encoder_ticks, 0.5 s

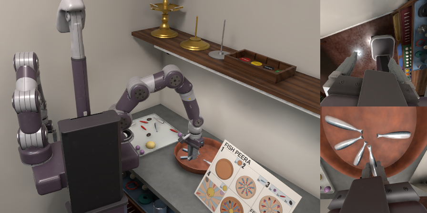R joints 103 32 27 98 1 22 -34, -23 -553 64, 1 1 -100, -94 -35 -1, 19. L joints -14 4 32 128 1 17 -2, 292 128 137, -1 0 -100, -26 -97 0, 94. Torso joints 739. Base. Camera -1173 246 1118, 78 -40 -48, -45 -89 3
3221,2417,2360,3165,2057,2302,1656,19,1887,2090,2411,3503,2056,2238,2029,94,739,0,0,2048

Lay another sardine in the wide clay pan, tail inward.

3225,2473,2379,3133,2059,2258,1645,17,1887,2091,2411,3503,2056,2238,2029,94,739,0,0,2048
